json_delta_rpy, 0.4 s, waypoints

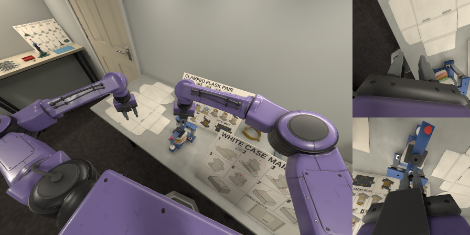R 474 131 173, 0 0 -100, -26 96 0, 12. L 401 400 181, 0 0 -100, 72 -69 0, 39. Base. Head 22 52. Camera 120 28 672, 57 23 -79, 37 -93 0

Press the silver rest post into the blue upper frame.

{"right": {"position": {"x": -2.7, "y": 0.8, "z": -11.0}, "grip": 0.00}, "left": {"position": {"x": -0.2, "y": 0.2, "z": 0.0}, "rotation": {"roll": 0.0, "pitch": 0.0, "yaw": -0.5}}, "base": {"forward": 0.4, "left": 0.0, "turn_left": -0.1}, "head": {"pan": -0.1, "tilt": 0.0}}
